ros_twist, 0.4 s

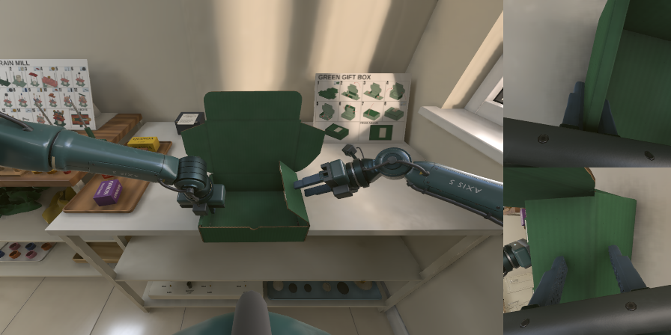R 492 -144 99, 23 77 -59, 26 -63 -73, 53. L 484 124 22, 33 1 -94, 1 -100 0, 9. Base. Head 0 39. Camera 114 -1 479, 78 0 -63, 0 -100 0

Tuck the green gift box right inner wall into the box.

right_twist: {linear: {x: -0.001, y: 0.030, z: -0.024}, angular: {x: -0.50, y: 0.00, z: -0.20}}
right_gripper: {position: 0.062}
left_twist: {linear: {x: 0.000, y: 0.000, z: 0.000}, angular: {x: 0.00, y: 0.00, z: 0.00}}
left_gripper: {position: 0.000}
cmd_vel: {linear: {x: 0.000, y: 0.000}, angular: {z: 0.000}}
head: {pan: 0.00, tilt: 0.00}
